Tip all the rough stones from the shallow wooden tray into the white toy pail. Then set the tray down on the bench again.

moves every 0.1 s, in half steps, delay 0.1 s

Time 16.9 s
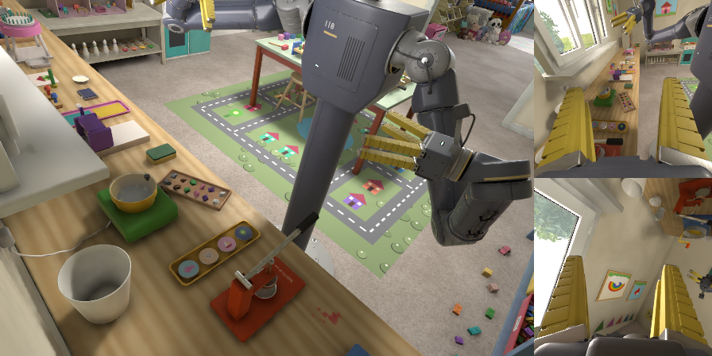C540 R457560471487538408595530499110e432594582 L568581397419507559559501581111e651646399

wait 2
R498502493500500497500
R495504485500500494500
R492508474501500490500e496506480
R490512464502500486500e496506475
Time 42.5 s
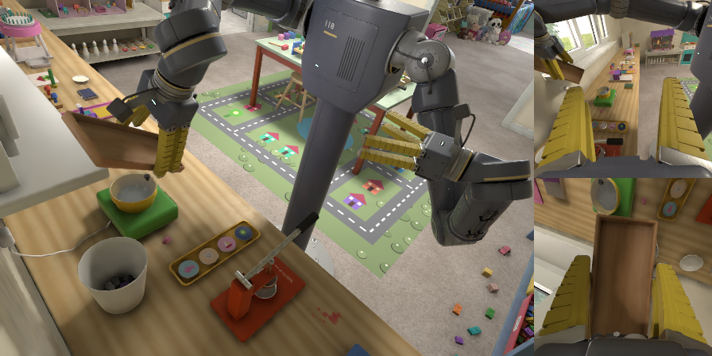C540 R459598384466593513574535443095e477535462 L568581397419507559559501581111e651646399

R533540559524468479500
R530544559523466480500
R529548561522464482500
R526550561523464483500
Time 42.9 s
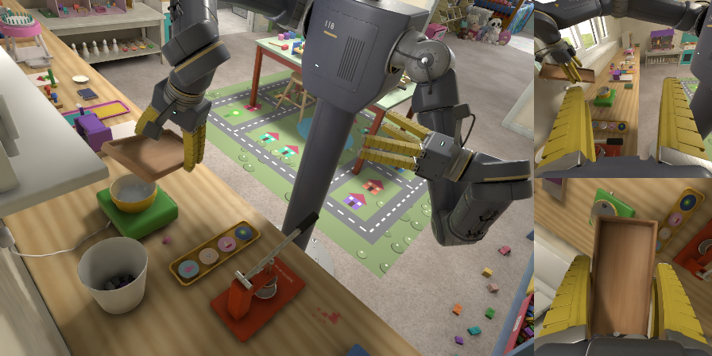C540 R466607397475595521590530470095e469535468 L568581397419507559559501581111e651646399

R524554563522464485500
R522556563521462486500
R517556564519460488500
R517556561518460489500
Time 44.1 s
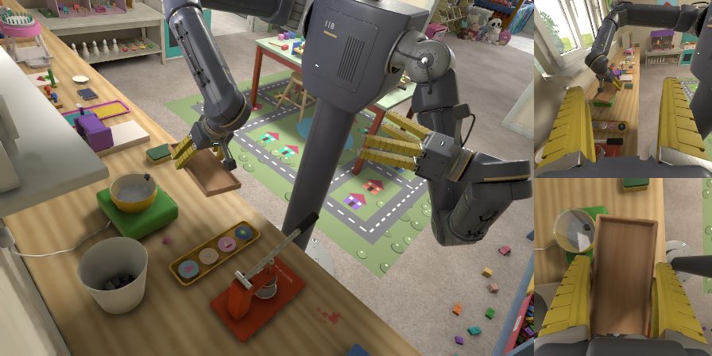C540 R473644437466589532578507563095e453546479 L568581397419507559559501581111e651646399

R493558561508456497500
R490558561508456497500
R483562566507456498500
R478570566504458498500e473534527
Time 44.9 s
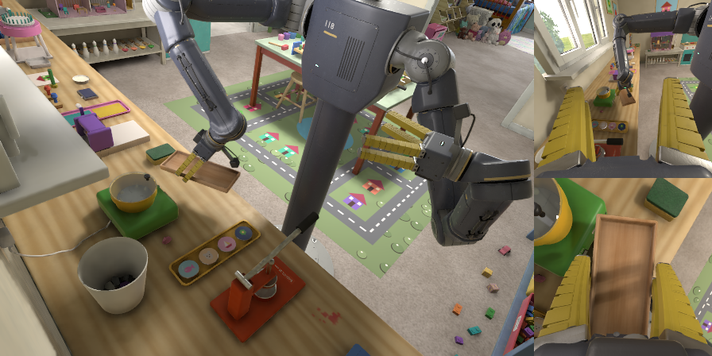C540 R463677463454587517535500594095e443562489 L568581397419507558559501581111e651646399

R478566512
R490544505
R497522500
hold
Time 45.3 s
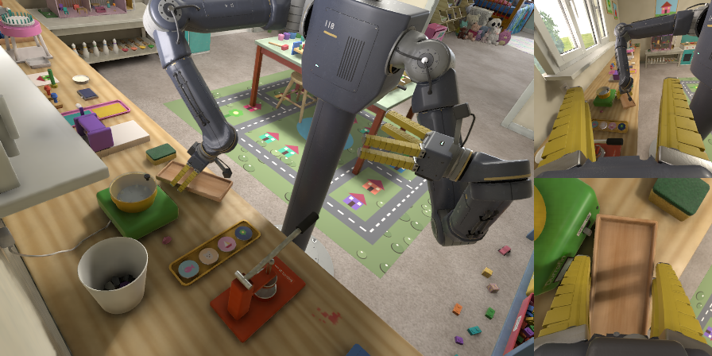C540 R460688465454587517535500594095e443571490 L568581397419507558559501581111e651646399

hold
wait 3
L497500500
L493502499501500499500
L484506497504500496500
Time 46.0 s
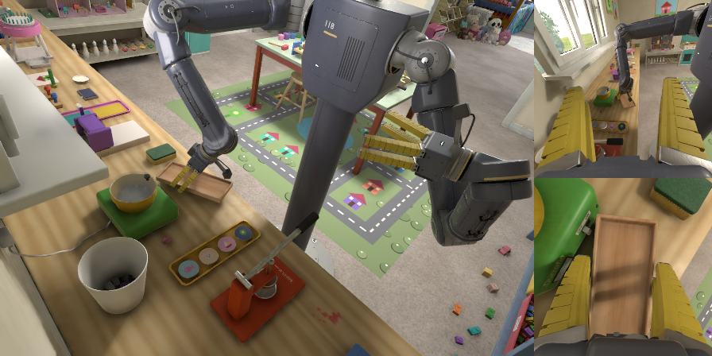C540 R460688464454587517535500594095e443571490 L567581397419507559559501581111e651646399

L476508494508502494500
L467510495511502491500
L457512494512502489500
L449516494512500487500
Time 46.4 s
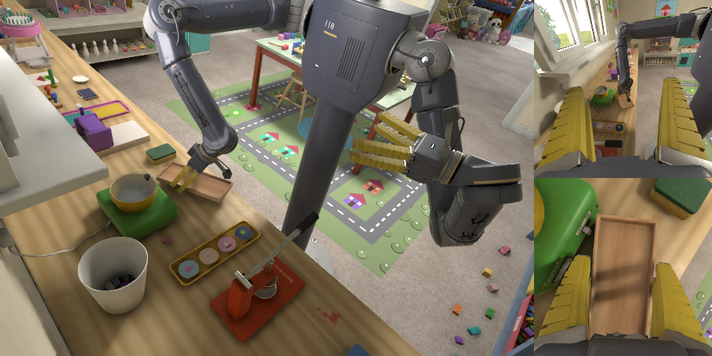C540 R460688464454587517535500594095e443571490 L561583396420508560560492580111e647645397

L439520496513500485500
L432522498516502482500
L423526498516502479500
L417530503516502477500
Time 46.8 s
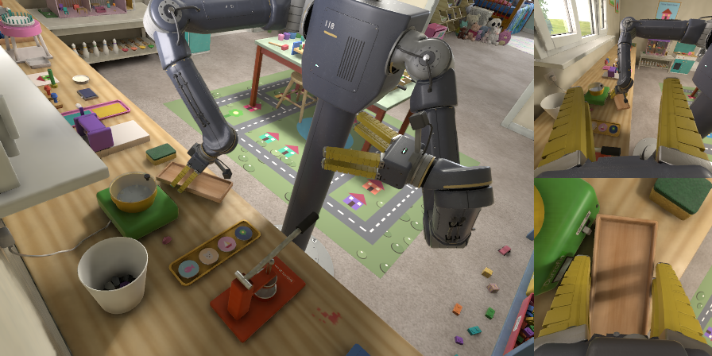C540 R460688464454587517535500594095e443571490 L545588395423511563559474577111e638644393

L411534509516500474500
L407540513516500471500
L403544518513500468500
L399550522511500464500e442478477
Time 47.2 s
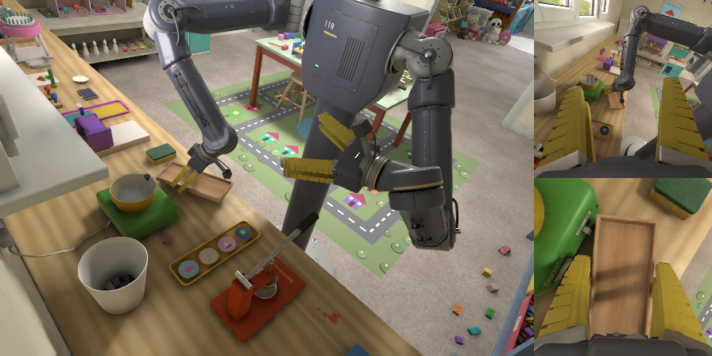C540 R460688464454587517535500594095e443571490 L528595397427518565553456572111e625642390

L399554528509498463500e444472476
L402560530507496463500e441472479
L405564533502494462500e438472482
L410570534499494459500e438466482
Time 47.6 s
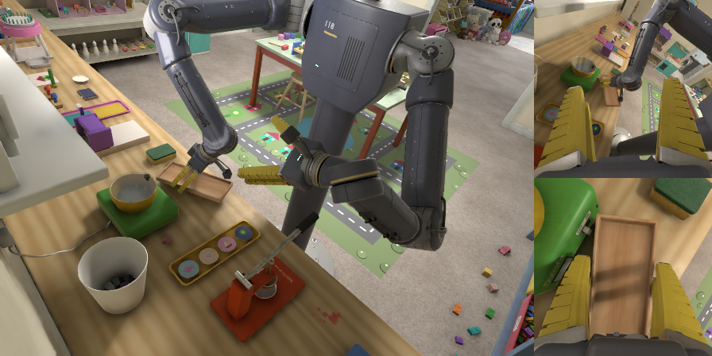C540 R460688464454587517535500594095e443571490 L507607403433533567538439569111e612636385

L415574534497492459500e438462482
L422578529492490461500e440462483
L431580526490488461500e441460485
L437582522487488464500e445456486
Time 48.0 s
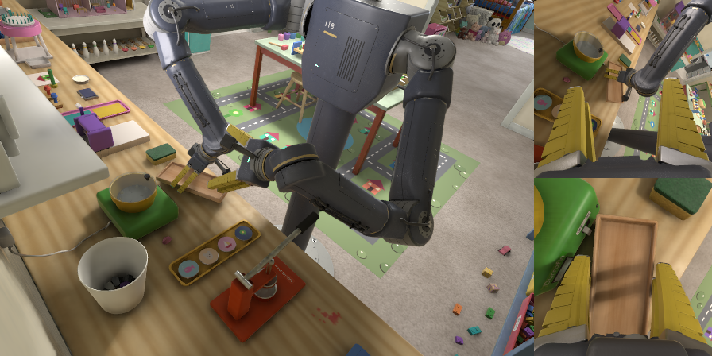C540 R460688464454587517535500594095e443571490 L489623410443554562515433572111e599628382

L447582514483486465500e447454487
L455580505480484466500e448454488
L464578495477484469500e453454490
L471574487476484473500e456454492
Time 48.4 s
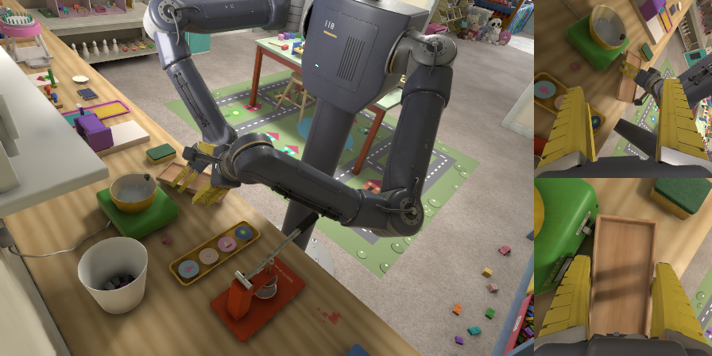C540 R460688464454587517535500594095e443571490 L478641413454574549491441580110e587618379

L476568479476484476500e460456494
L480560471473484479500e462456495
L487552467474484481500e466458496
L491544462475484486500e471460496
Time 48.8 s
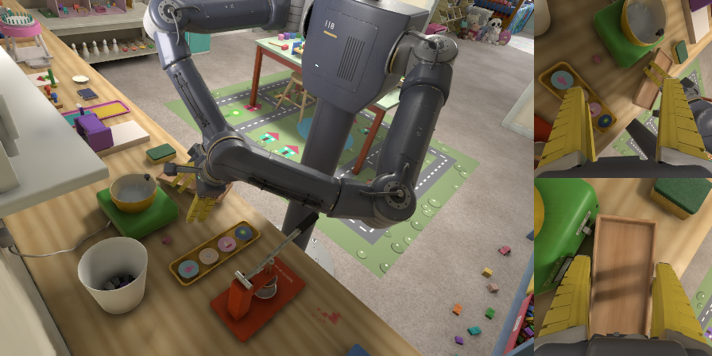C540 R460688464454587517535500594095e443571490 L473655408464588529472460587111e579609378

L494538459477486487500e473462497
L497532459478488488500e474466498
L498526460480490490500e479470500
L498520463481490494500e482474500
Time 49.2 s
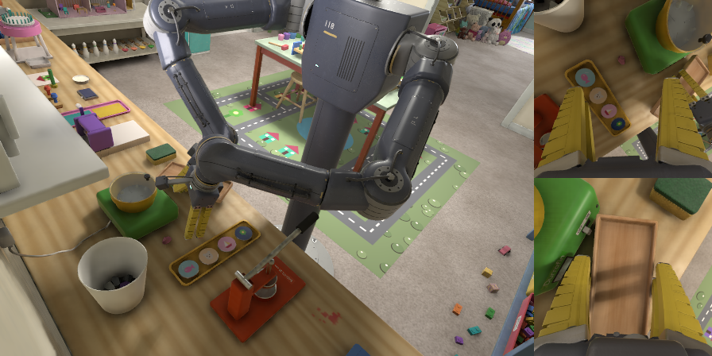C540 R460688464454587517535500594095e443571490 L472663399470595511460477589111e574602378

L498514469486492495500e487478499
L500510476488494495500e489484501
L499506480491496498500e492488500
L499504489494498500500
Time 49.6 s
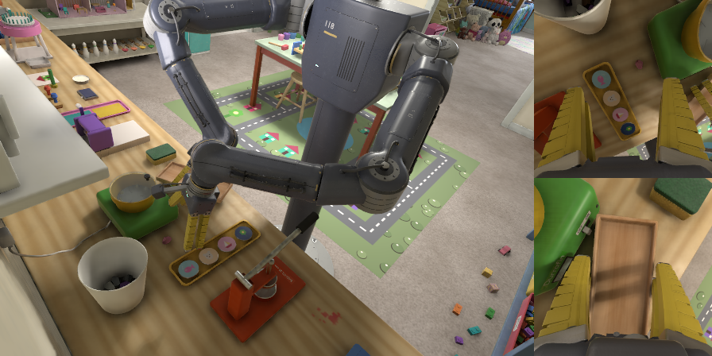C540 R460688464454587517535500594095e443571490 L472666393474596500455488588111e571598378

hold
hold
hold
L492500512500498497460
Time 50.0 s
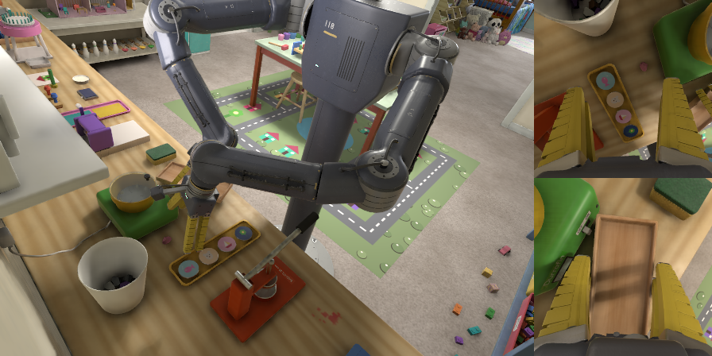C540 R460688464454587517535500594095e443571490 L472667392473596498454489588111e571598378

L481502524500496497460
L473508532503488494460
L471514535504480490500
L471524535505474488460
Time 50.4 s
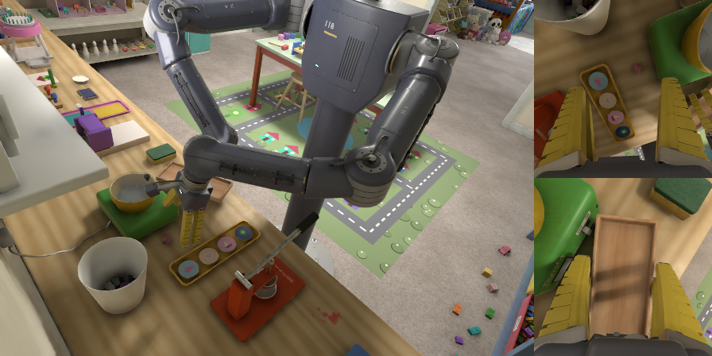C540 R460688464454587517535500594095e443571490 L467668398478598498446490584097e563598383

L472532531504472487460
L477542522505476488460
L477548520502480491466
L482556514501488496500
